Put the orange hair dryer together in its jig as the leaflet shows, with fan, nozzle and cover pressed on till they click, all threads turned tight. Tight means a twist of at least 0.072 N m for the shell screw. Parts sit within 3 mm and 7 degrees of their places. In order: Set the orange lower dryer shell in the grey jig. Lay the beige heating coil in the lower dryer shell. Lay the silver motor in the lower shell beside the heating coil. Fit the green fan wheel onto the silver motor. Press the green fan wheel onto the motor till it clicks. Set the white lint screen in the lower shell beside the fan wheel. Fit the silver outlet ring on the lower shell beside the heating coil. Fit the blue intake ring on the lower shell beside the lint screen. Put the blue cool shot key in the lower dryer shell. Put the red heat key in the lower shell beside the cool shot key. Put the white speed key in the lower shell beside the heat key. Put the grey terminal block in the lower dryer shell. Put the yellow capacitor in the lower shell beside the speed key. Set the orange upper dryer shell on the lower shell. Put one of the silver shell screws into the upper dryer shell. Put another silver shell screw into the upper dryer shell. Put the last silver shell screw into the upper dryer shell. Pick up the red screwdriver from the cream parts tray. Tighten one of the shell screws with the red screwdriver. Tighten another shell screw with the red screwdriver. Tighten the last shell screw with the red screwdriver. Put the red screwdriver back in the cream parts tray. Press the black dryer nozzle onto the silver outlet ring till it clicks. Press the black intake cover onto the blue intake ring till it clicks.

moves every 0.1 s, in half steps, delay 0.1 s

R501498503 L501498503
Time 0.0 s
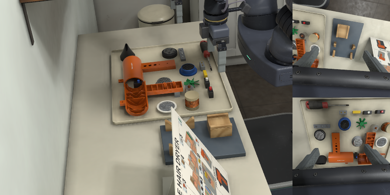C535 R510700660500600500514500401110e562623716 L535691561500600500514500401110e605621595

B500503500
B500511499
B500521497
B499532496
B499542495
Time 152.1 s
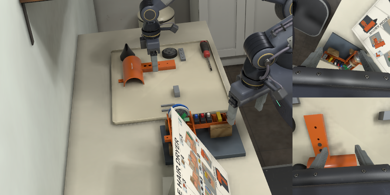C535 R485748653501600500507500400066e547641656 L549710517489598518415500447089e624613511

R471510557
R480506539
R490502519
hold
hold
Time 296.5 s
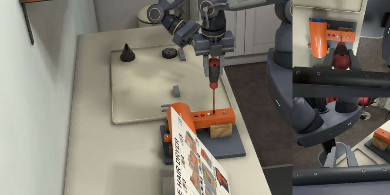C535 R538718621575544451446500416022e550637655 L533701559500600501600500507031e595614519

hold
hold
L502502500500544500500
L502502500500588500500
L502502502500608500500
L502502502500608500500
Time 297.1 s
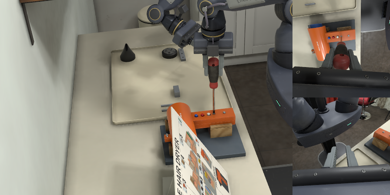C535 R538718621575544451446500416022e550637655 L533701559500600501597500477031e594615518

L502502502500606500500
L502502502500608500500
L502502502502608500500
L502502502502608500500
L504502501500610500500e486510482
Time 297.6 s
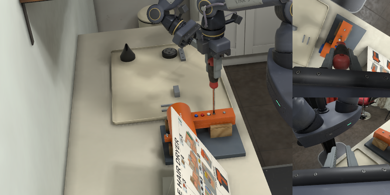C535 R538718621575544451446500416022e550637655 L533701559500600500536500407031e592616516

L504502501500608500500
L504502501502608500500
L504502501502610498500
L504502501500610500500
L504502501502610500500
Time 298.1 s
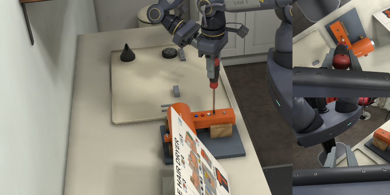C535 R538718621575544451446500416022e550637655 L533701559500600499442499418031e590618512

L504502499502608498500
L504502499500610498500
L506502499500608498500
L506502499500606500500e487516478
L504502499500608498500
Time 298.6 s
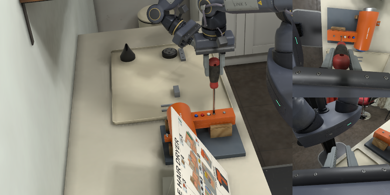C535 R538718621575544451446500416022e550637655 L533701559499600499400499503031e589620509

L504502497500610498500
L504502497500608498500
L502498502500464500500
hold
L502498502
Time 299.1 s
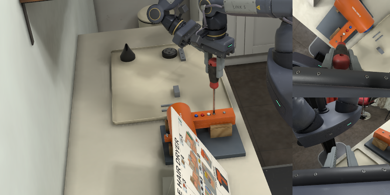C535 R538718621575544451446500416022e550637655 L534701559499600499423500563031e587622505

hold
hold
L502498500500502500500
L502498500500506500500
hold
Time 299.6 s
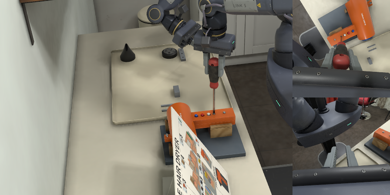C535 R538718621576544451446500416022e550637655 L534701559499600499411500546031e587621506

hold
R506502489503496505500 L502490500
R507506474507492513500 L502480500
R510510459510488518500 L500478498
R512514450513484524478 L495482495500498500500
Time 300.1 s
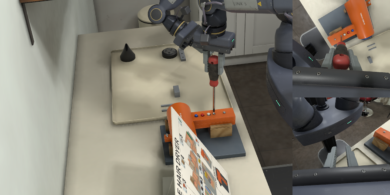C535 R539719617575550456449500414022e551635653 L533699559499600499412500547031e588621506

R513516446516482527500 L481486490500494500500
R512514442514482530500 L465488481500490500500
R510514443512482530500 L445490471500486500500
R510516443510482531500 L429488462500482500500
R510516443510482531500 L417486456500478500500
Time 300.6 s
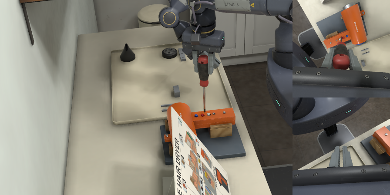C535 R542723602565572475464500407000e557629642 L524696554500600499408500539031e585623506

R512514440510482531500 L411486453500476502500e447532499
R510512441509482531500 L415496454500476502500
R508512441507482531500 L422504459500478500500
R508512441507482531500 L436514468500482500500
R508512441505482532500 L452520477500488502500
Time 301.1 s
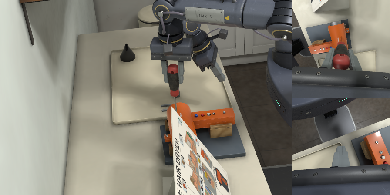C535 R544727586544589491481500402000e564624630 L501695542501600500402501519031e572631506

R510512441503482532500 L472526485498492502500
R508512439503482532500 L489528494498488500500
R508512439503482532500 L498518500500454500500
R506510442501482533500 L500506502500416502500
R507508445500484529500 L501498504500394502500
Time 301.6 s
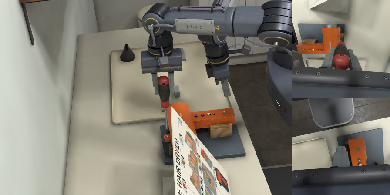C535 R546731570517599500497500400000e572621618 L495701539500600500400500492031e566635507

R507508456499486525500 L501498504500390500500
R504514471499490516500 L498498502500390500500e499494515
R503522483498494511500 L500496502500392500500
R501528494 L500496502500392500500
R502530500 L500496502500392500500
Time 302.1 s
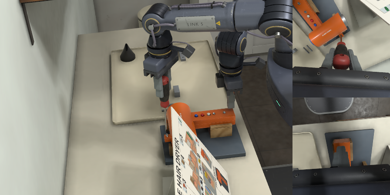C535 R547735560500600500507500400000e578622608 L495701539500600500454500411031e567632512

R502522502 L500498502500392500500
R502512502 L502498502500392500500
L502498502500392500500
L502498500500390500500
L500498500500390500500e500496512
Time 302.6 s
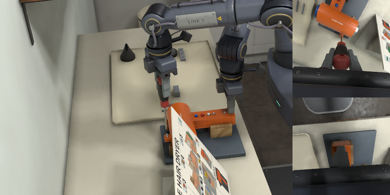C535 R547739560500600500507500400000e577624605 L495701540501600500550500413031e569628517

L502498500500390500500
L502498500500392500500
L502496502500390500500
L504498501500392500500
L504498499498390500500
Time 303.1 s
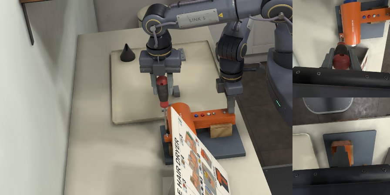C535 R547739560500600500507500400000e577624605 L495701539500600501600500497031e569626522

L502498502498392500500
L502498502500398500500
L502498502500436500500
hold
hold
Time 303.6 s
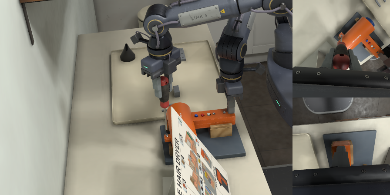C535 R547739560500600500507500400000e577624605 L495701539500600501572500569031e570624527

L502498502500500500500
hold
L503504504
L503510504500498502500
L503512504
L502508502498508500500
L500504502498544500500e493508485
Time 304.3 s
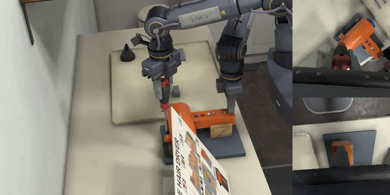C535 R547739560500600500507500400000e577624605 L495703539499600501572500570031e571624527

R500502502 L500500502500584500500
L500500502500604500500
L501500504500610500500
L501500504500610500500
L503500504502610500500
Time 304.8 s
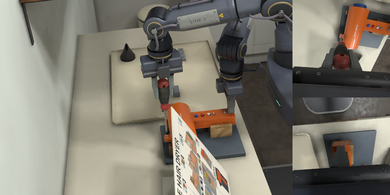C535 R547739560500600500507500400000e577624605 L495704540500600500600500506031e569626523

L503500504502608500500
L503500504502608500500
L503500504502608500500
L503500505502608500500e493516475
L503500505502608500500
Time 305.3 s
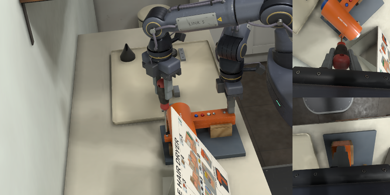C535 R547739560500600500507500400000e577624605 L495704540500600500559500419031e568628518

L503500504502608500500
L505500503502606500500
L505500505502606498500
L505500503502610498500
L505500503502610498500
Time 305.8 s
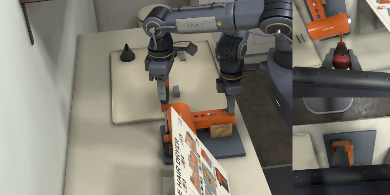C535 R547739560500600500507500400000e577624605 L495704540500600499465499406031e567631513

L505500503502606498500
L505500503502610498500e491520477
L504500501502610498500
L504500501502608498500
L504500501502606498500
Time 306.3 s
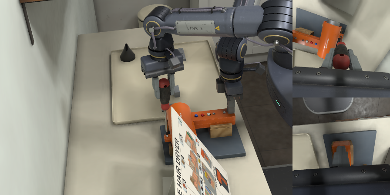C535 R547739560500600500507500400000e577624605 L495704540499600499402499480031e566635508

L504500501500610498500
L504500501500608498500
L502500500500608498500e488524480
L502500500500606498500
L502500500500600498500
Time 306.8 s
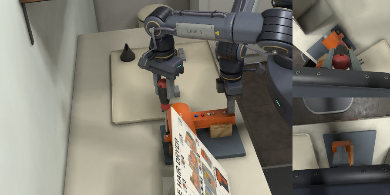C535 R547739560500600500507500400000e577624605 L495704540499600499429500571031e565639503

L502500502500566498500
L502500502500526498500
hold
hold
L502492502
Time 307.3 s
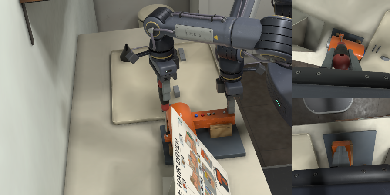C535 R547739560500600500507500400000e577624605 L495704539499600500471500596031e564641501

L502486502500492498500
L504486501500452498500
L503494504498412500500
L503498504498392500500
L501498504500388500500e503488514
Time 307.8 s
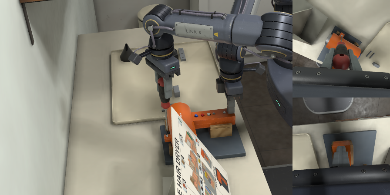C535 R547739560500600500507500400000e577624605 L496702539500600500442500581031e565639503

L501496504500386500500
L501498504500388500500
L501498504498386500500
L503498504500388500500
L503496504500390500500e503490514
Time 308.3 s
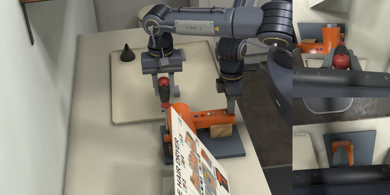C535 R547739560500600500507500400000e577624605 L495702540501600499401501490031e566635508

L500498502500388500500
L498498502500390500500
L500498502500388500500
L500498502498386500500
L500498502498386500500
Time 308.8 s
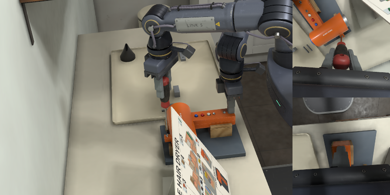C535 R547739560500600500507500400000e577624605 L495702540501600500457501410031e567632512

L500498500500386500500
L500498500500386500500e502494512
L500498500500388500500
L500498502500388500500
L502498502500388500500
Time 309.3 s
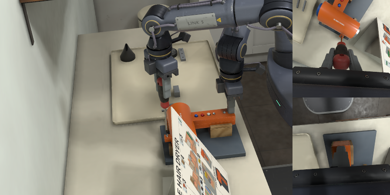C535 R547739560500600500507500400000e577624605 L495702540501600501557500418031e568629517

L502498500498386500500
L502498500498386500500
L502498502500392502500
L502500500500418502500
L502502500500448500500
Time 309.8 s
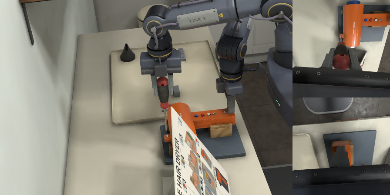C535 R547739560500600500507500400000e577624605 L495702540500600501600500506031e570626523

L502506502500476500500
L502508502500500500500
L502506502500542500500
L501502504500584500500e494512479
L501502504500604500500
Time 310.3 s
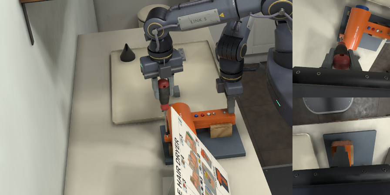C535 R547739560500600500507500400000e577624605 L495704539500600501598500518031e570626524

L501502504502606500500
L503502504502608500500
L503502504502610500500
L503502504502608500500
L503502505502606500500
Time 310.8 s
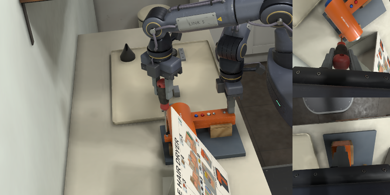C535 R547739560500600500507500400000e577624605 L495704540500600500570500429031e568628518

L503502505502608500500e493516475
L505502505502608500500
L505502503502610500500
L505502503502608498500
L505502503502606498500
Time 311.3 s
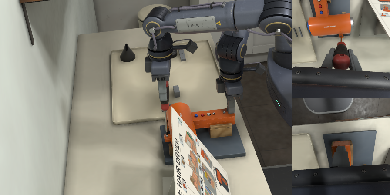C535 R547739560500600500507500400000e577624605 L495704540500600499480499402031e567631513

L505502503502610498500
L505502503502610498500
L505502503502610498500e491520477
L506502501502608498500
L504502501502608498500
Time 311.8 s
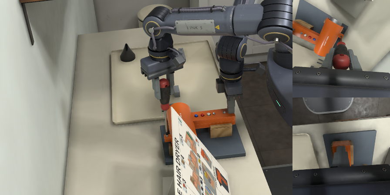C535 R547739560500600500507500400000e577624605 L495704540500600499407499462031e566634509

L504502501502608498500
L504502501500606498500
L504502501500610498500e490524480
L504502499500610498500
L502502500502606498500
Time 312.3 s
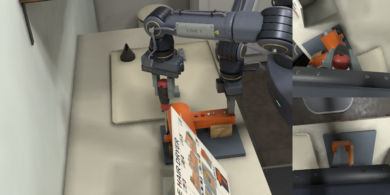C535 R547739560500600500507500400000e577624605 L495704540499600499417500556031e565638504

L502502500500602498500
L502502502500566498500
hold
hold
hold
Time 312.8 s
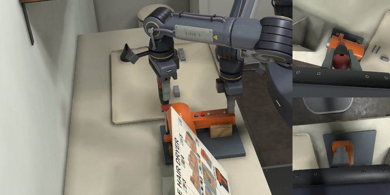C535 R547739560500600500507500400000e577624605 L495704539499600500470500595031e564641501

L504494501
L504486501500494498500
L504486501500456498500
L501492504500412500500
L503498504500390500500e503488514
L503498504500386500500
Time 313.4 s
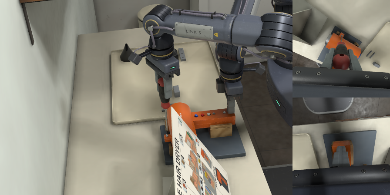C535 R547739560500600500507500400000e577624605 L496702539500600500442500581031e565639503

L502498502498388500500
L500496502498388500500
L501498504500388500500
L501498504500386500500
L501498504500388500500e501490514
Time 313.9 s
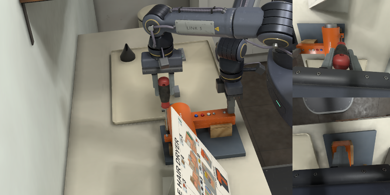C535 R547739560500600500507500400000e577624606 L496702540500600499400500491031e566635508

L500498502500390500500
L500498502500386500500
L500498502500388500500
L500498502500388500500
L500498502500388500500
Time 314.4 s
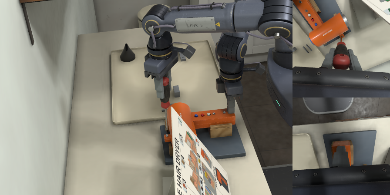C535 R547739560500600500507500400000e577624605 L495702540501600500457501410031e567632512

L500498502500388500500e503492514
L500498500498386500500
L500498500500386500500
L500496502500388500500
L502498500500388500500
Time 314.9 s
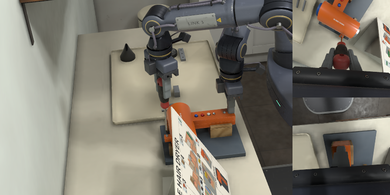C535 R547739560500600500507500400000e577624605 L495702540501600501557500418031e568629517

L502498500500388500500
L502498500500390500500
L502498502498394500500e503494516
L502500502498418500500
L502504500500446500500
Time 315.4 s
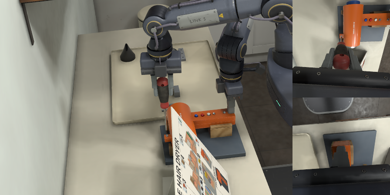C535 R547739560500600500507500400000e577624605 L495702540500600501600500505031e569626522

L502506502500474500500
L502508502500498500500
L502506502500544500500
L501502504500584500500
L501502504500604500500
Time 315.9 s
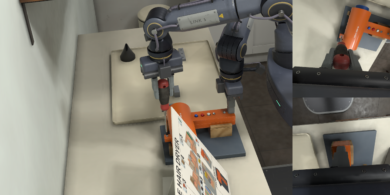C535 R547739560500600500507500400000e577624605 L495704539500600500599500517031e569626523

L501502504502610500500
L503502504502608500500
L503502504502606500500
L503502504502608500500
L503502504502608500500e493516475
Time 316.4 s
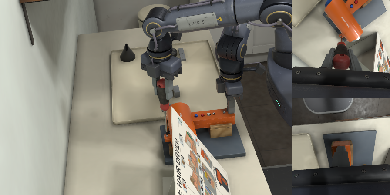C535 R547739560500600500507500400000e577624605 L495704540500600500571500429031e568628518

L505502505502610500500
L505502505502608500500
L505502505502608500500
L505502503502608498500
L505502503502608498500
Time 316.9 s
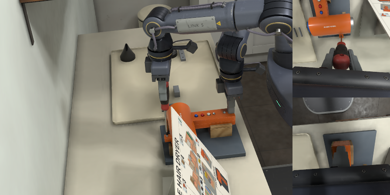C535 R547739560500600500507500400000e577624605 L495704540500600499480499402031e567631513

L505502503502608498500e491518477
L505502503502606498500
L504502501502606498500
L504502501502606498500
L504502501500610498500
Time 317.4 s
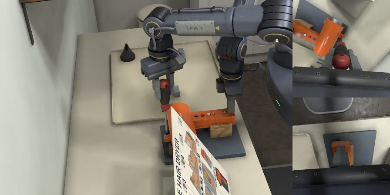C535 R547739560500600500507500400000e577624605 L495704540500600499408499461031e566634508

L504502501500608498500e492522479
L504502501500610498500
L504502499500608498500
L504502499500606498500
L504502499500610498500
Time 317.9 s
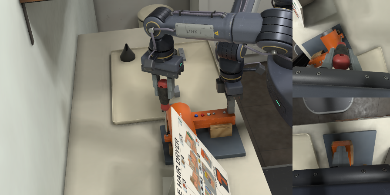C535 R547739560500600500507500400000e577624606 L495704540499600499417500555031e565638504

L502502500500602498500
L502502500500564498500
L502502502500524498500
hold
hold
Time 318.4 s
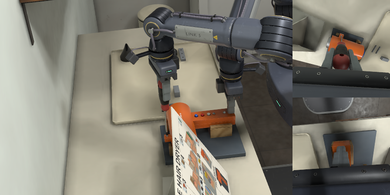C535 R547739560500600500507500400000e577624605 L495704539499600500470500595031e564641501

L504494501e497506496
L504486501500494498500
L504486501500454498500
L502492502500412500500
L503498504500392500500
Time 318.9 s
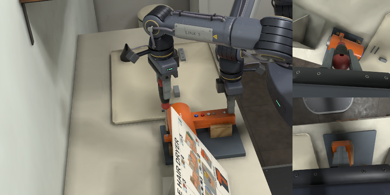C535 R547739560500600500507500400000e577624605 L496703539500600500458500591031e564641502

L503498504500388500500
L501498504498388500500e503488516
L501498504498388500500
L501498504500388500500
L501496504500390500500
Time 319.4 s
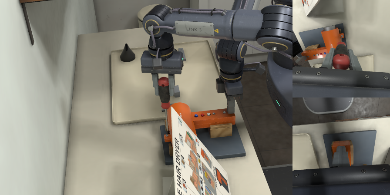C535 R547739560500600500507500400000e577624606 L496703540500600499401501511031e566636506

L500498502500386500500
L500498502500388500500
L500498502500386500500e503490514
L500498502498386500500
L500498502498386500500
